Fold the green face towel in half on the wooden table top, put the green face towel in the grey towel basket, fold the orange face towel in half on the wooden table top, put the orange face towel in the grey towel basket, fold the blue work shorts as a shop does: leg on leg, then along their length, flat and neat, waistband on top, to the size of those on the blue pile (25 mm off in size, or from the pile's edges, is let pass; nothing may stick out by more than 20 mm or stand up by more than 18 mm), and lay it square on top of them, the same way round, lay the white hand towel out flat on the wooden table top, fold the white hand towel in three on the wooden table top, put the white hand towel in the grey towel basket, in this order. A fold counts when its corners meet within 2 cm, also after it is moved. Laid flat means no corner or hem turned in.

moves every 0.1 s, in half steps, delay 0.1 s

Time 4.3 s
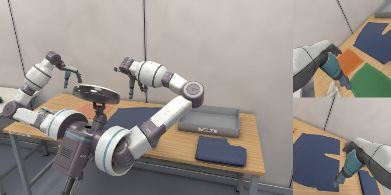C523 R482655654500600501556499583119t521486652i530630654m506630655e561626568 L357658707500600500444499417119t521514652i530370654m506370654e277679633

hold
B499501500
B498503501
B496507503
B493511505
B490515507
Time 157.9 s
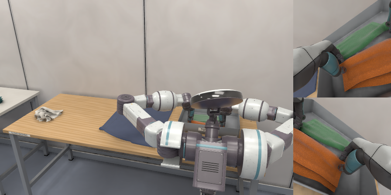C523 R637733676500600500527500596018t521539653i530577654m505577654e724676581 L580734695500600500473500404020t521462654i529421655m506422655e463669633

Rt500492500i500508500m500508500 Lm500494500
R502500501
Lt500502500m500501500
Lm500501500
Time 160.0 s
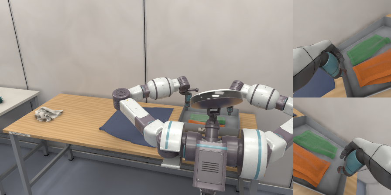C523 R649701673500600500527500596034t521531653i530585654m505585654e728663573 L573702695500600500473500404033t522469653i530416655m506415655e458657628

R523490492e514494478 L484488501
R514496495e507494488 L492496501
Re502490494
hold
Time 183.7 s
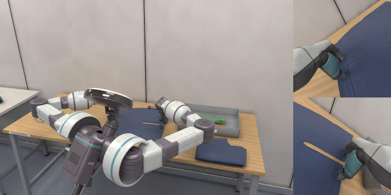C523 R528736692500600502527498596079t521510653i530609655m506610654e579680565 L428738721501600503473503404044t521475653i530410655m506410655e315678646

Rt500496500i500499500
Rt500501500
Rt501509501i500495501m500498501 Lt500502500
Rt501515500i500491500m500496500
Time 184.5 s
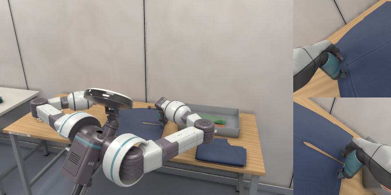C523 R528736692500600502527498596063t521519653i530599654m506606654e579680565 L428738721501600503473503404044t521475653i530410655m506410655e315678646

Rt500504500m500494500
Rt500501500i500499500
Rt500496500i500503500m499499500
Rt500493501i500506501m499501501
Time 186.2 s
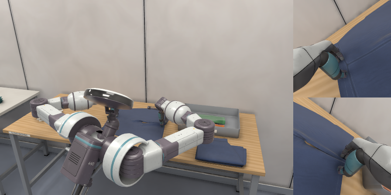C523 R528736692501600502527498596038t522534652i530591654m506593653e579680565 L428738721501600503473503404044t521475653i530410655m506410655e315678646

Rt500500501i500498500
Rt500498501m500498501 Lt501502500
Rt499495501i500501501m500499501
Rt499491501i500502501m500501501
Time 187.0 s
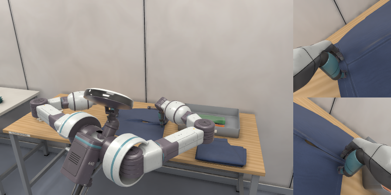C523 R528736692501600502527498596038t521531652i530589655m506590654e579680565 L428738721501600503473503404044t522475653i530410655m506410655e315678646

Rt500492501
Rt500497501i500500501m500499501
Rt500502500i500499500m500499500
Rt501510499i500494499m500498499
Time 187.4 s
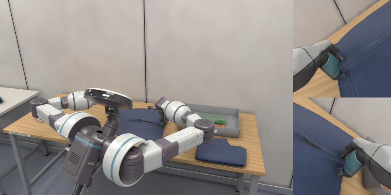C523 R528736692501600502527498596045t521526653i530591655m506590655e579680565 L428738721501600503472503404044t522475653i530410655m506410655e315678646

Rt501516497i500490498m500495498
Lt500502501
Rt501509498i500495499
Rt500501500i500499500m500498500
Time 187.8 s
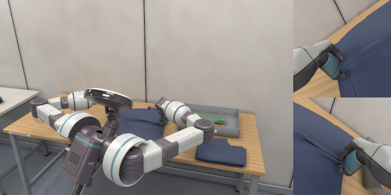C523 R528737692501600502527498596026t522539651i530584653m506586653e579680565 L428738721501600503472503404044t521475653i530410655m506410655e315678646

Rt500497501i500501500m500499501
Rt500495502i500502501m500500501 Lt500502500
Rm500500501
Rt500495502
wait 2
Lt500499500i500502500m500502500
Rt500495501 Lt500497499i500503499
Rt500493501i500502501m500501501 Lt500493499i500506499m500503499
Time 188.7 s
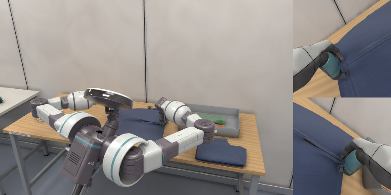C523 R528736692501600502527498596027t522537652i530585654m506585654e579680565 L428738721501600503473503404044t521475653i530410655m506410655e315678646

Rt500492501 Lt501489499i500507499m500503499
Rt500495501i500500501m500499501 Lt501490499i500506499m500503499
Rt500496501i500499500 Lt501486497i500508498m500505499
Rt500498501i500498500 Lt501488497i500508498m500506499
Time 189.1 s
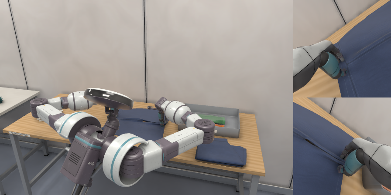C523 R528736692501600502527497596031t522534652i530585655m506585654e579680565 L428738721501600503473503404031t522467652i530417654m506414654e315678646

Rt500500501i500498500m500499500 Lt500490498
Rt500506499i500494499m500498499 L500504500i500504500m500504500
Rt501512497i500491497m500495498 Lt500501501i500501501
Ri500492498m500495499 Lt499504501i500499501
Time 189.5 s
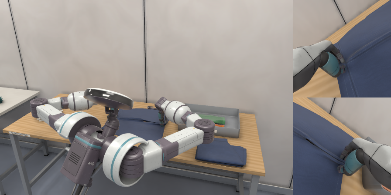C523 R528736692501600502527498596029t521534653i530583655m506584654e579680565 L428738721501600503473503404013t523455650i530425652m506419653e315678646

Ri500494499 Lt499504502
Rt501508498i500495499m500498500 Lt499504502i500498501
Ri500495499m500498500 Lt499506502i500496501m500499501
Rt500506499i500495499m500498500
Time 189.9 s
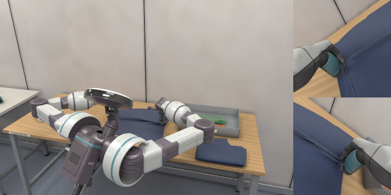C523 R528737692501600502527497596013t523545650i530576653m506579653e579680565 L428738721501600503473503404015t522457651i530424653m506420653e314678646

Rt500505499i500495499m500497500 L500506503t500503501i500498501
Ri500495499 Lt500498500i500502500m500501500
Rt500502500i500496499m500498500 L500506500t500496499i500503499
Rt499499501i500498500m500500501 Li500503499
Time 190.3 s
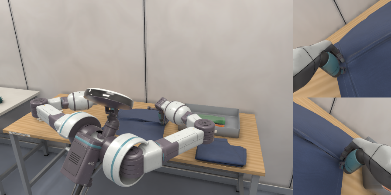C523 R528737692501600503527497596005t523549650i530573653m506576653e579680565 L428738721501600503473503404019t522460652i530421654m506419654e315678646

Rt500503499i500496499m500498500 Lt501494499i500504499m500502499
Rt500503499 Lt501489497i500506498m500504498
R500508500t500506499i500495499m500497500 Li500506498
Rt500506499 Lt501491497i500505498m500504499
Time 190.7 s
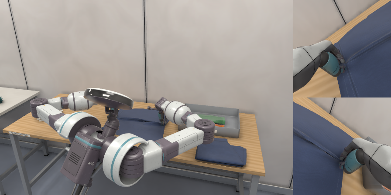C523 R528737692501600503527497596004t523549650i530572653m506574653e579680565 L428738721501600503472503404010t522454651i530426653m506421653e315678646

Ri499494499 L500504503i500503500
Rt500507498i499493498m500498500 Lt500496499
Rm500497500 Lt500495499i500504499
Rt500508498i500493498 L500504500i500504499m500502500
Ri500492498 Lt500494499
Rm500498499 Li500505499m500502500
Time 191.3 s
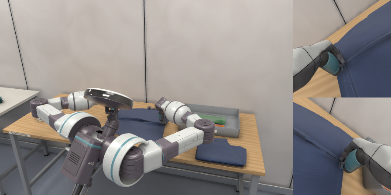C523 R528737692501600503527497596001t522550651i529571653m506572653e579680565 L428738721501600503473503404002t523449650i530429652m506425652e315678646

Rt501509497i500491497m500497499 Lt500494498m500503500
L500506503t500493498i500507499
Li500507498
Lm500503499
Lt501491497i499507497
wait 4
Lt501493498i500507498
L500504500t500499500i500504499m500501500
Lt499508502i500497501m500498501
Lt499511502i500495501m500497501
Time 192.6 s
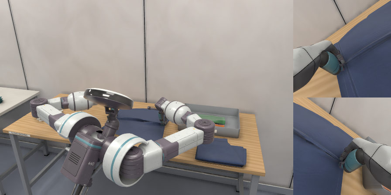C523 R528737692501600503527497596000t523550651i530571654m506569652e579680565 L428738721501600503472504404000t522449651i530429654m505427653e315678646

Lt499512502m500497501
Lt500511502i500495501m500497501
Lt500512502i500495501m501496501
L499506502t500512502i500494500m501495501
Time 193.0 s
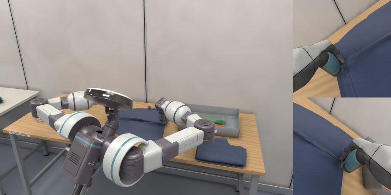C523 R528737692501600503527497596000t523550651i530571654m506569652e579680565 L428738721501600503473504404012t521457652i530424654m505424654e315678646

Lt500511502
L500506500t500510502i501497500
Lt500511501i501496500m500496500
L500506500t500511501i500499500
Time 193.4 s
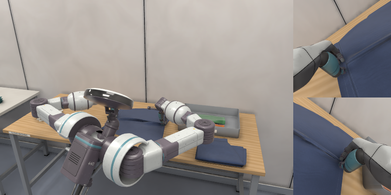C523 R528737692501600503527497596000t523550651i530571654m506569652e579680565 L428738721501600503473503404023t522463653i530419654m506420655e315678646

Lt500511500i500499500m499495500
Lt500511500i499499500m499497500
L500506500t500511500i500497500
L500504500t500510501i500496500m500498500
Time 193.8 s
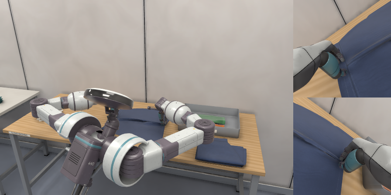C523 R528737692501600503527497596000t523550651i530571654m506569652e579680565 L428738721501600503473503404033t522470653i530418655m506416655e315678646

Lt500510501i500495500m500496500
Li500496500m500496500
Lt499507500
Lt499505500
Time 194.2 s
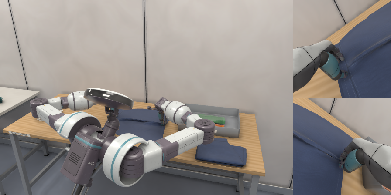C523 R528737692501600503527497596000t523550651i530571654m506569652e579680565 L428738721501600503473503404044t522477653i530412654m506412655e315678646

Lt499503500
Lt500497500i500501500m500501500
Lt500490499i500505499m500503499
Lt501485498i500508499m500505499
Lt501484498i500508499
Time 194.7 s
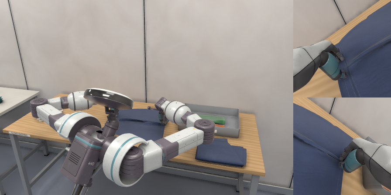C523 R528737692501600503527497596000t523550651i530571654m506569652e579680565 L428738721501600503473503404039t522474653i530414654m506413654e315678646

Lt500491499m500503500
Lt500498500i500502500m500502500
L502500501t499502500m500502500
L499494502t499503501m500502500
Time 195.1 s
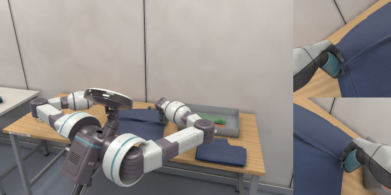C523 R528737692501600503527497596000t523550651i530571654m506569652e579680565 L428738721501600503473503404024t522463652i530420654m506417654e315678646

L499486502i500499500
L495480504t500502501i500499501
L492482504500498500500t500504501i500494501m500496501
L484488505500492500500t500507501i500492501m500493501
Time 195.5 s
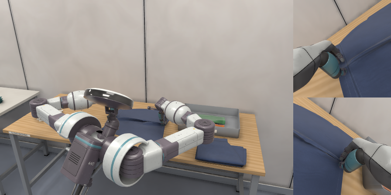C523 R528737692501600503527497596000t523550651i530571654m506569652e579680565 L427735721501600503473503404027t521466653i530419654m506418654e314678645

L477494508500490500500
L470498510500488500500t500504500
L470502510500488500500
L474508508500492500500
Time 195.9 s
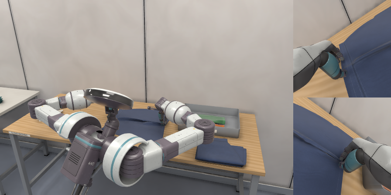C523 R528737692501600503527497596000t523550651i530571654m506569652e579680565 L422733723501600503480504402040t521472653i530412655m506412655e312679643

L481516506500496500500
L489520505
L498522503
L502518501
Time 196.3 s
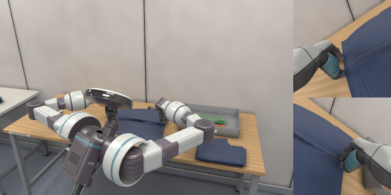C523 R528737692501600503527497596000t523550651i530571654m506569652e579680565 L418736724501600504483504402041t521473653i530411655m506411655e311680641

L502514501
hold
hold
Lt500499500i500501500m500501500
Lt501497500i500503500
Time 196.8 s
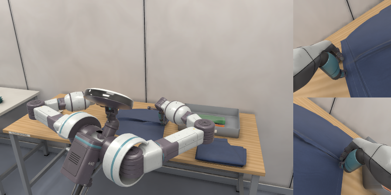C523 R528737692501600503527497596000t523550651i530571654m506569652e579680565 L419738724501600503483503402041t521473653i530411655m506411655e311680641

Lt501493499i500505499m500503499
Lt501490499i500506499m500503499
Lm500503499
Lt501489498i500506499m500504499
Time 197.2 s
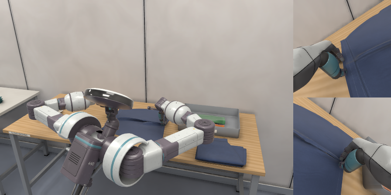C523 R528737692501600503527497596000t523550651i530571654m506569652e579680565 L419738724501600503483503402030t522466652i530417654m506414654e311680641

L502506501t501490498i500506499m500504499
Lt501489497i500507498m500505499
Li500505499m500504500
Lt500494499i500504499m500504500
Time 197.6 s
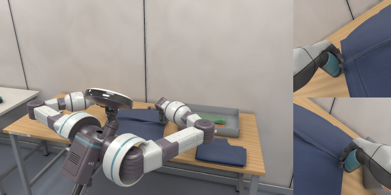C523 R528737692501600503527497596000t523550651i530570654m506569652e579680565 L419739724501600503483503402016t523457651i530423653m506418653e311680642

Li500503500
Lt500495499i500504499m500503499
Lt500495499i500505499m500503499
L502502501t500495499m500503500
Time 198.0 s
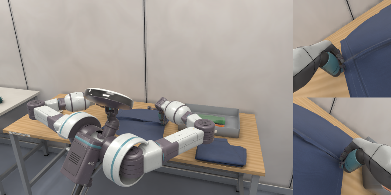C523 R528737692501600503527497596000t523550651i530571654m506569652e579680565 L419739724501600504483504402008t522453650i530426652m506422653e311680642

Lt500495499i500504499m500503500
Li500503500
Lt501496499i500504500m500502500
Lt501495499m500502500
L500504500i499505499m500502500
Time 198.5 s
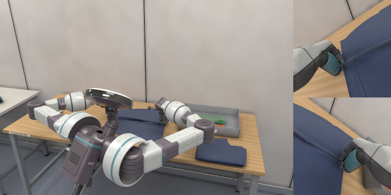C523 R528737692501600503527497596000t523550651i530571654m506569652e579680565 L419739724501600504483504402001t522450650i530429652m506426652e311680642

Lt501494499m500503500
L502504501i500506498
Lt501493498i500506498
Li500507498m500502500
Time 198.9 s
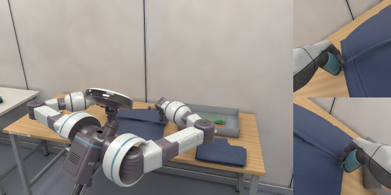C523 R528737692501600503527497596000t523550651i530571654m506569652e579680565 L419739724501600504483504402000t522449650i530430653m506430653e311680642

Lt501493498
hold
Lt501492498i500508498m500501500
Lm500501500
Lt501491497
Li499509497m500502500
hold
Lt501490497
hold
Lm500501500
R500504500 L500500500i500510497
R500500500 L500492500
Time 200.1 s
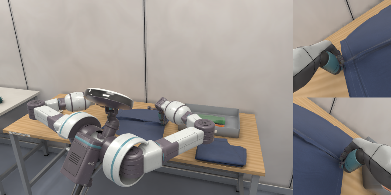C523 R528737692501600503527497596000t523550651i530571654m506569652e579680565 L419738724501600504483504402000t521448651i529430654m506434653e311680642

R502492501 L502484501t502489496m500501499
R500482500 L502474501
R500476500 L502468501i499510496
R500476500e501480498 L500468500
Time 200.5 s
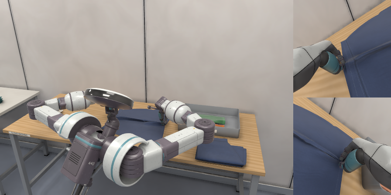C523 R528735692501600502527498596000t523550651i530571654m506569652e579679565 L419735724501600503483504402000t521448651i530431654m506435652e311680642

R500476500 L500470500499500502500
R500476500 L500472500
R500478500 L500470500497502500500
R500476500497500500500 L500470500
